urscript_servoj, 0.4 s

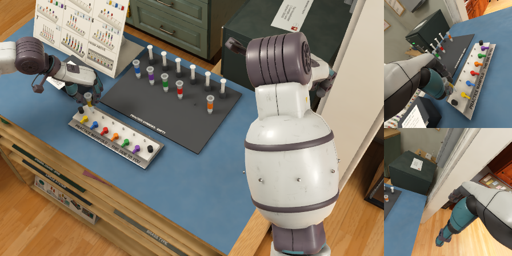R joints 114 31 -47 91 57 -109 42, 792 -155 492, 0 0 -100, 100 0 0, 119, tips 21 -14 152, 30 130 154, 6 130 155. L joints 130 93 -114 120 82 -47 6, 579 460 101, 0 0 -100, -92 38 0, 7, tips 22 -44 153, 34 -73 154, 9 -70 154. Torso joints 471. Base. Camera 285 -440 1189, 36 44 -82, 76 -65 -2
servoj([1.9895, 0.5423, -0.8122, 1.5898, 0.9964, -1.9104, 0.7315]) # right
rq_move(0) # right
set_thumb([0.021, -0.014, 0.152]) # right
set_index([0.030, 0.130, 0.154]) # right
set_middle([0.006, 0.130, 0.155]) # right
servoj([2.2689, 1.6276, -1.9824, 2.0898, 1.4302, -0.8183, 0.1080]) # left
rq_move(241) # left
set_thumb([0.022, -0.044, 0.153]) # left
set_index([0.034, -0.073, 0.154]) # left
set_middle([0.009, -0.070, 0.154]) # left
set_torso([0.471])
set_base([0.000, 0.000, 0.0000])

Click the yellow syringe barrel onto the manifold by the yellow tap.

servoj([2.2638, 1.6296, -1.9839, 2.0893, 1.4263, -0.8081, 0.1063]) # left
rq_move(255) # left
set_thumb([0.023, -0.062, 0.147]) # left
set_index([0.032, -0.064, 0.151]) # left
set_middle([0.009, -0.062, 0.150]) # left
